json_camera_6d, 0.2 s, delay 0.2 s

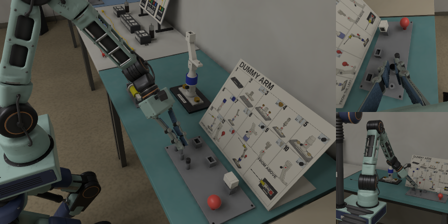R 44 100 865, 53 85 9, -67 48 -57, 14. Base. Camera 716, 0 -77 -64
{"arm": {"position": [0.044, 0.100, 0.865], "rotation": [0.526, -0.241, -0.816, -0.668, 0.476, -0.571], "gripper": 0.014}, "base": [0.000, 0.000, 0.000]}

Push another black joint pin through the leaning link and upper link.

{"arm": {"position": [0.043, 0.046, 0.873], "rotation": [0.362, -0.063, -0.930, -0.751, 0.571, -0.331], "gripper": 0.008}, "base": [0.000, 0.000, 0.000]}
